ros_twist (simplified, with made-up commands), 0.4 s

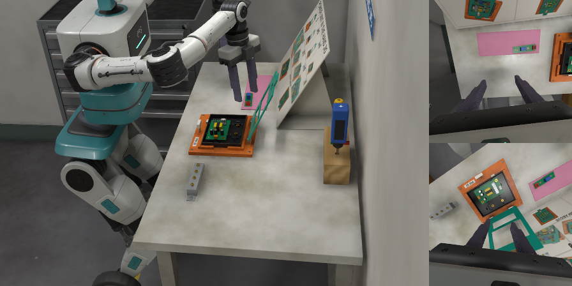R 488 -86 165, 10 -3 -99, 60 80 4, 58. L 372 243 128, 0 0 -100, 10 -100 0, 82. Base. Camera 699 -1531 1000, -18 80 -57, 98 17 -7

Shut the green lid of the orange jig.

right_twist: {linear: {x: 0.147, y: 0.002, z: 0.129}, angular: {x: -0.10, y: -0.12, z: 1.30}}
right_gripper: {position: 0.058}
left_twist: {linear: {x: 0.000, y: 0.000, z: 0.000}, angular: {x: 0.00, y: 0.00, z: 0.00}}
left_gripper: {position: 0.082}
cmd_vel: {linear: {x: 0.000, y: 0.000}, angular: {z: 0.000}}
